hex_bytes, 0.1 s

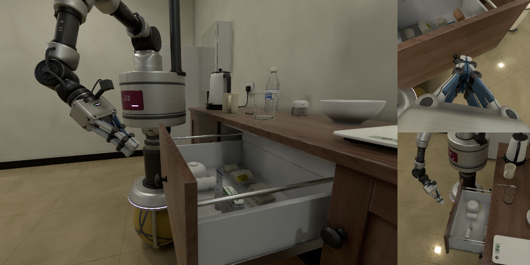R -184 130 447, 71 69 -14, -34 16 -93, 0. Camera 321, 0 21 98, 100 1 0

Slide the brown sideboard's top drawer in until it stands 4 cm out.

7FB7F187085084D735FFF
